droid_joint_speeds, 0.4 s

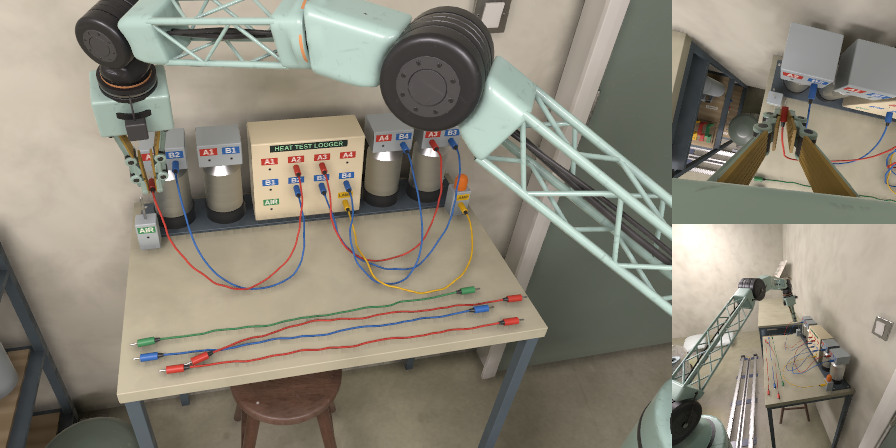R joints 33 55 44 -13 72 55, 897 -652 205, 2 -26 -96, -100 -8 0, 12. Torso joints 15. Base. Camera 772 299 847, -20 -75 -63, -97 22 4

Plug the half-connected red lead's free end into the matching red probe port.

[0.04, 0.15, -0.34, -0.01, 0.22, 0.10, 1.00, 0.000, 0.000, 0.000, 0.000]
